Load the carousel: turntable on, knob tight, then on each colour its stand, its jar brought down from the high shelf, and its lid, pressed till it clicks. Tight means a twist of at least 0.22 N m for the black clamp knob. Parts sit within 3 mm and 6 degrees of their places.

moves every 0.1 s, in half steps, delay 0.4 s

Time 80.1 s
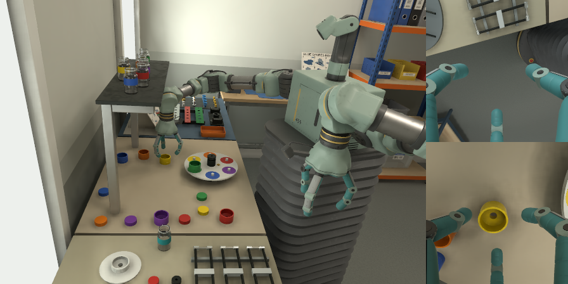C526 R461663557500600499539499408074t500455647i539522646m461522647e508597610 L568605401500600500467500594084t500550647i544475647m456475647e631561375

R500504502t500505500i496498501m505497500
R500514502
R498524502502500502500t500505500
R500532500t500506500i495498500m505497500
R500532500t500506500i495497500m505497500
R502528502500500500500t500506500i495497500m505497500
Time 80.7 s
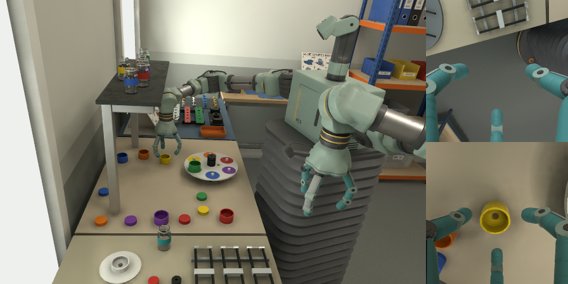C526 R461663557500600499539499408070t500457647i538521647m463521647e508598609 L568605401500600500467500594084t500550647i544475647m456475647e631561375

R502522502t500506500i495497500m505497500
R502512502t500506500i495497500m505497500
R502506500t500506500i495497500m505497500
Rt500503500i495497500m505497500
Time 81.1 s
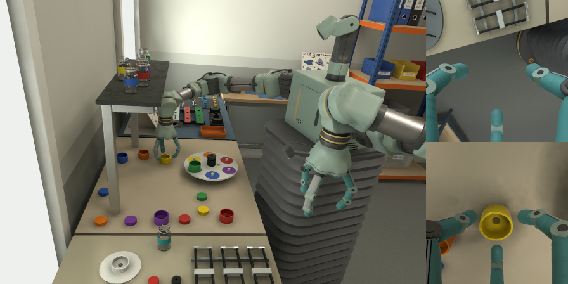C526 R460668557500600501539501408057t500464647i532519647m469518647e508600608 L568605401500600500467500594084t500550647i544475647m456475647e631561375

Rt500502499i498499499m502499499
Rt500510496i489494495m512493495
Rt500518493i479488490m521488490
R500498502t500524490i472484486m528484485
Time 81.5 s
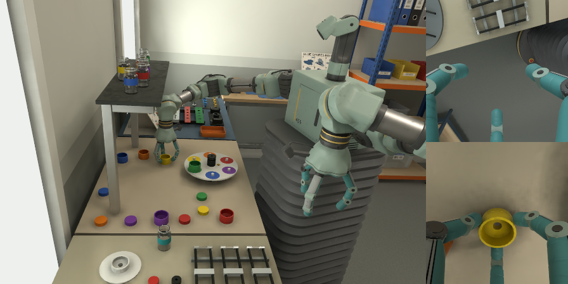C526 R460671557500600500539500408046t500470647i527516647m474515647e509601608 L568605401500600500467500594084t500550647i544475647m456475647e631561375

R504486501i473484486
R510468501t500522491
R530446496500500498500
R559430488499500496500
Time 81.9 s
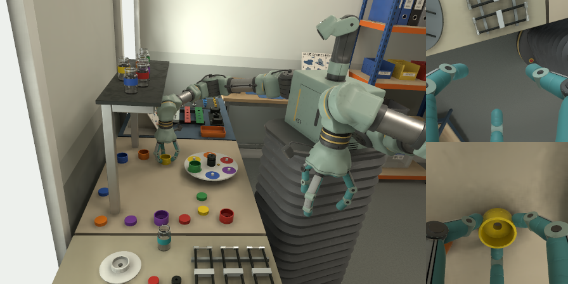C526 R460671557500600500539500408042t500471646i526515646m475514646e509601608 L568605401500600500467500594084t500550647i544475647m456475647e631561375

R588424482
R612430474
R619446473
R619468471500500500500
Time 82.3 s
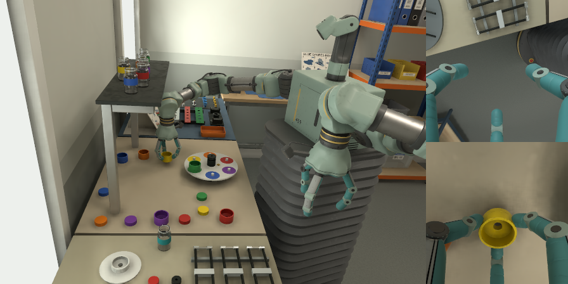C526 R464665556500600500539500408042t500472646i526515646m475514646e509598610 L567605401500600500467500594084t500550647i544475647m456475647e631561375

R601486474500500502500
R578496479
R549500487
R525500494
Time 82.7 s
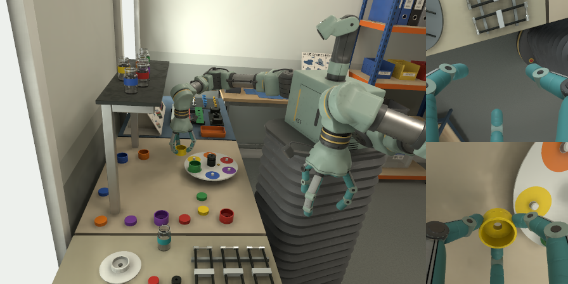C526 R484655551500600500540500408042t500472646i526515646m475514646e512595616 L568605401500600500467500594084t500550647i544475647m456475647e631561375

hold
hold
hold
hold
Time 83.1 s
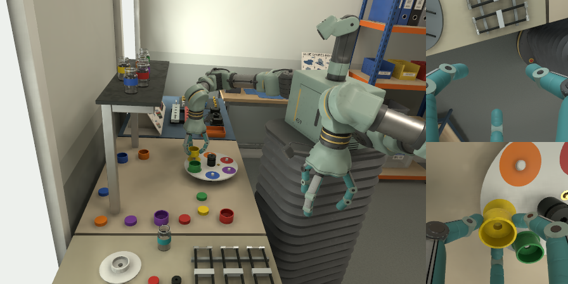C526 R492655549500600500539500408042t500472646i526515646m475514646e512596616 L568605401500600500467500594084t500550647i544475647m456475647e631561375

R502506502
R500514502
R500520502500500502500
R500520502
R502518502
R502514502i474483487
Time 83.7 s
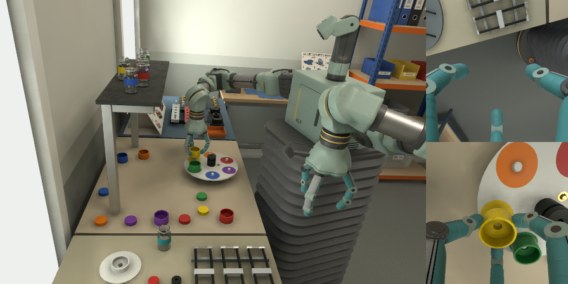C526 R492656549500600500540500408042t500472646i526515646m475514646e513597617 L568605401500600500467500594084t500550647i544475647m456475647e631561375

R502512502
R502510502
hold
hold
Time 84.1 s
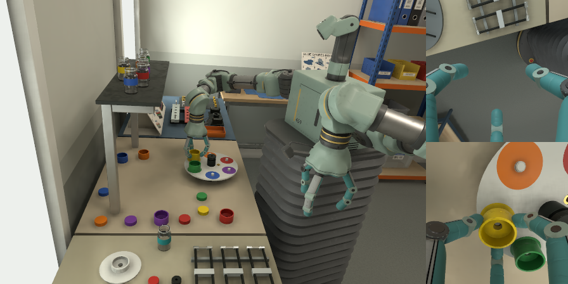C526 R492659549499600500540501408042t500472646i526515646m475514646e513598616 L568605401500600500467500594084t500550647i544475647m456475647e631561375

hold
R502500502t500511496i486491494m514492494
R502498502t500501500i499500500m501500500
R502496502t500498500i501501500m499501500
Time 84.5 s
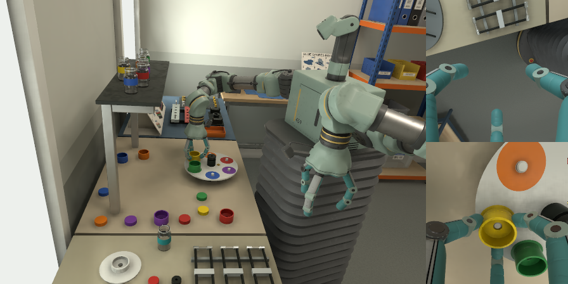C526 R492661549499600500540501408044t500470647i527516646m475515647e513599616 L568605401500600500467500594084t500550647i544475647m456475647e631561375

R502494502t500497500i502501500m498501500
R502480502t500497500i503501500m497501500
R500464502t500492500i507504500m493504500
R489454508t500487500i511506500m488507500
R470456516i509505500
R440470531m493504500
R411484543498500498500
R388502548
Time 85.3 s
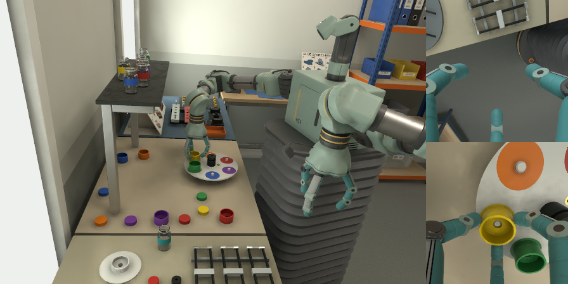C526 R492657549499600500540501408055t500464647i532518647m470518647e513597617 L567605401500600500467500594084t500550647i544475647m456475647e631561375

R378514549498500498500
R373524544
R372528538
R369530532
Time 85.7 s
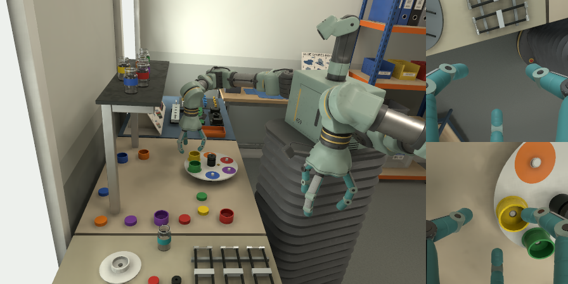C526 R482653554500600500540500408073t500455647i539522646m461523647e513594617 L568605401500600500467500594084t500550647i544475647m456475647e631561375

R370528526
R380524523503500504500
R394518519
R419512513
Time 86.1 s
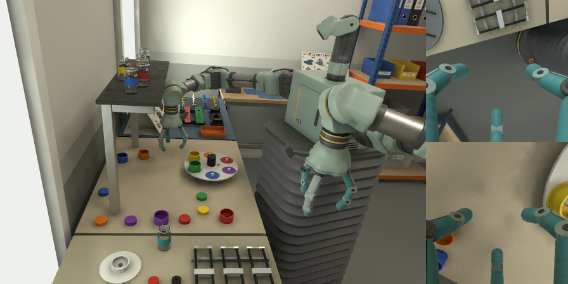C526 R461657561501600499540499408073t500455647i539522646m461523647e509594611 L567605401500600500467500594084t500550647i544475647m456475647e631561375

R445508510
R471504506
hold
hold
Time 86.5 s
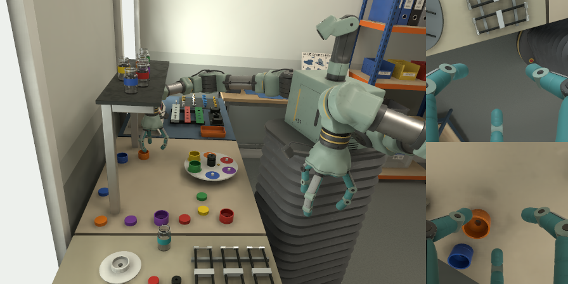C526 R440662565501600500540499408073t500455647i539522646m461523647e502595597 L567605401500600500467500594084t500550647i544475647m456475647e631561375

hold
hold
R500508500t500504500i496498500m504498500
R500520500t500505500m504497500
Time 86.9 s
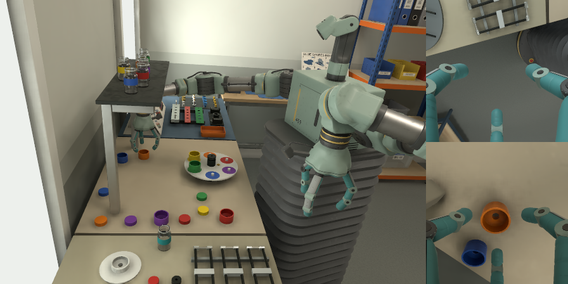C526 R436662565500600500540500408073t500455647i539522646m461523647e501595592 L568605401500600500467500594084t500550647i544475647m456475647e631561375

R500532500t500505500i496498500m504497500
R502536502t500505500i496498500m504497500
R502532502t500505500i496498500m505497500
R502526502t500505500i496498500
R504516499t500505500i496498500m505497500
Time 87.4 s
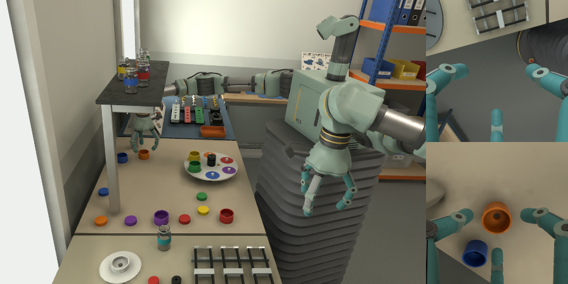C526 R435664565500600500539500408067t500459647i536521647m464521647e501597591 L568605401500600500467500594084t500550647i544475647m456475647e631561375

R504510501t500505500i496498500m505497500
Rt500505500i496498500m505497500
R502500502t500505500i496498500m505497500
Rt500505500i496498500m505497500
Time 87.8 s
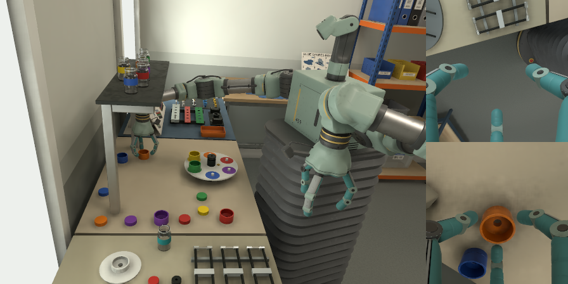C526 R435670565500600500540500408056t500465647i532518647m469518647e501599590 L568605401500600500467500594084t500550647i544475647m456475647e631561375

Rt500501500i499499500m501500500
Rt500508498i490494497m511494496
R504494501t500516494i480488491m521488490
R512484500t500522490i472484485m528484484
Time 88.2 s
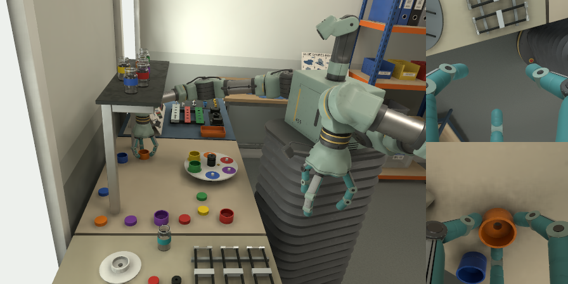C526 R435671565500600500540500408046t500470647i528516647m474515647e501600589 L568605401500600500467500594084t500550647i544475647m456475647e631561375

R524470501i473485486
R553460503500498500500m526485486
R583456505500494500500
R610458509500492500500
R626460509498490500500
R633462510498490498500
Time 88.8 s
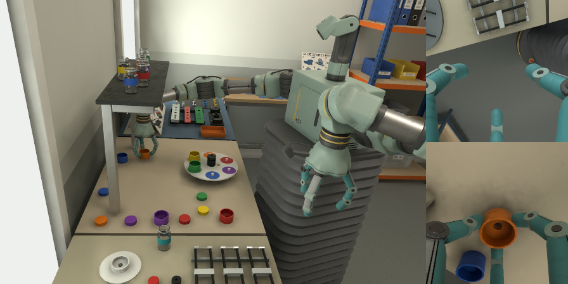C526 R437669565500600500540500408042t500472646i527515646m475514646e502598595 L567605401500600500467500594084t500550647i544475647m456475647e631561375

R635462510500490498500
R632462508500492498500
R632462504500490498500
R633466500500490498500
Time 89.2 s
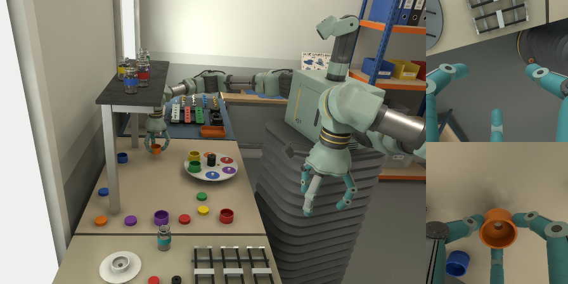C526 R454662566499600500544501410042t500473646i527515646m475514646e510595613 L568605401500600500467500594084t500550647i544475647m456475647e631561375

R634470493500490498500
R635480485500492498500
R630490478500492498500
R619500473500494498500
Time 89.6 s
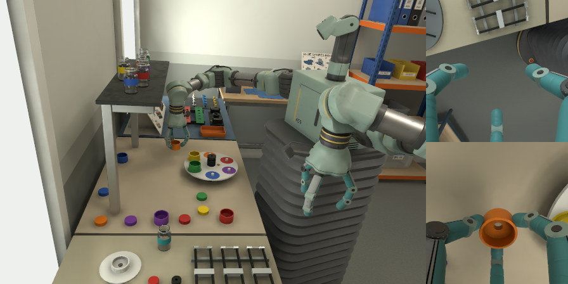C526 R475656567499600500548501412042t500473646i527515646m475514646e518593625 L568605401500600500467500594084t500550647i544475647m456475647e631561375

R601506472500494498500
R577508473
R554508478e490504489
R531504488e493500493
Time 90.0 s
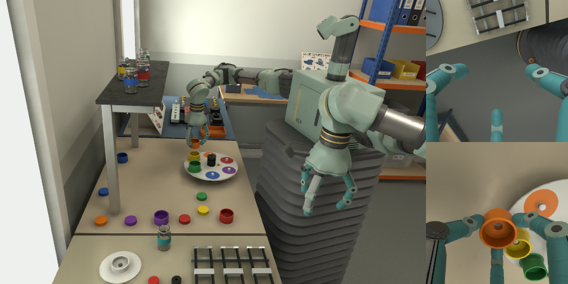C526 R496653565499600500553501415042t500473646i527515646m475514646e523592630 L568605401500600500467500594084t500550647i544475647m456475647e631561375

hold
hold
hold
hold
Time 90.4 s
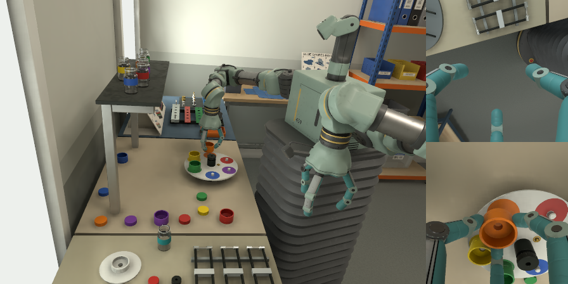C526 R508655561499600500554501416042t500473646i527515646m475514646e522594629 L568605401500600500467500594084t500550647i544475647m456475647e631561375

R500506502
R498516502
R499522504
R500522502
R502518502i473486487
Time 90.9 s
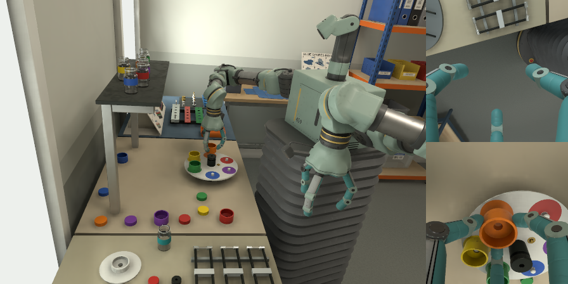C526 R509655560500600500554500416042t500473646i527515646m475514646e522593629 L568605401500600500467500594084t500550647i544475647m456475647e631560375

R502514502
R502510502
R502508502
hold
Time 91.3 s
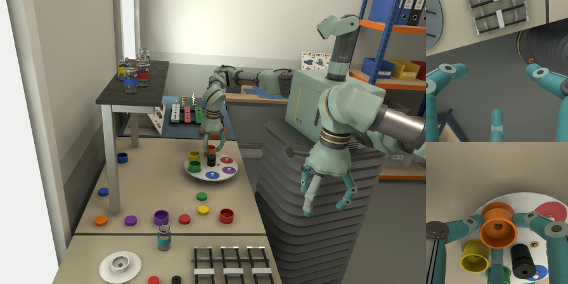C526 R509659561500600500554500416042t500473646i527515646m475514646e523595629 L568605401500600500467500594084t500550647i544475647m456475647e631560375

R500502500
hold
hold
R502500500t500515494i479489491m521488490
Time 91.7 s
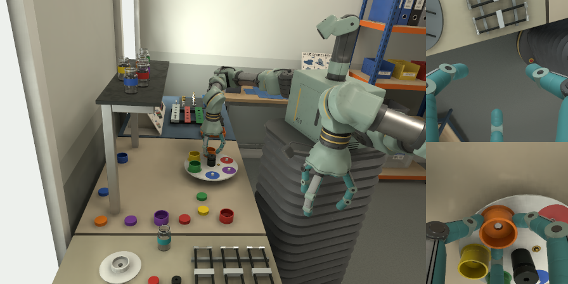C526 R509661561500600500554500416042t500473646i526516646m475514646e523596629 L568605401500600500467500594084t500550647i544475647m456475647e631560375

Rt500505499i493496498m507496498
R502498502t500499500i501500500m499500500
R502494502t500498500i502501500m498501500
R502480502t500497500i502502500m498502500
R498466502t500496500i503502500m497502500
R484454504500506502500t500487500i510506500m489506500
R462454505499514504500t500487500i511506500m489506500
R429460510499526508500i508504500
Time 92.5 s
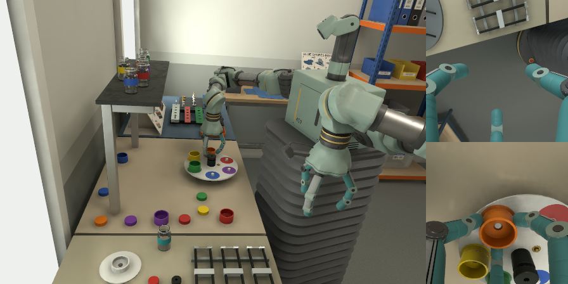C526 R509661561500600500554500416047t500470646i529517646m473515647e523596629 L568605401500600500467500594084t500550647i544475647m456475647e631560375

R399468514498534512500i503501500
R379478513496542515500
R370488512494544515500
R370498506494546515500
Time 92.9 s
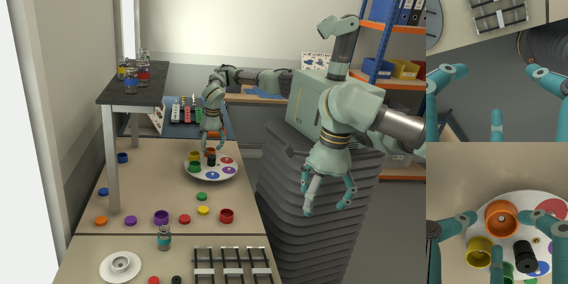C526 R505654561498600500551501414069t500458646i537522646m464521647e522593629 L568605401500600500467500594084t500550647i544475647m456475647e631560375

R369506502492546517500
R372516498492546517500
R372522492492546517500
R373526487490546516500
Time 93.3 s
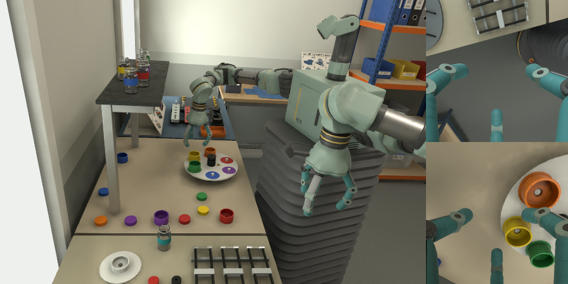C526 R486651563491600499530502405073t500456646i539522646m462522646e520593627 L567605401500600500467500594084t500550647i544475647m456475647e631560375

R371528484490546516500e458526433
R368528480488546516500
R364526479488546518500
R362522479488544516500
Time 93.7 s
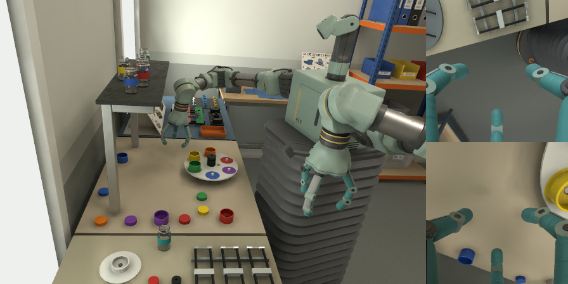C526 R464654562483598498504499400073t500456646i539522646m462522646e515597619 L568605401500600500467500594084t500550647i544475647m456475647e631561375

R362520479488542516500
R370518480490536514500
R384514482491528511500
R413510488495520509500
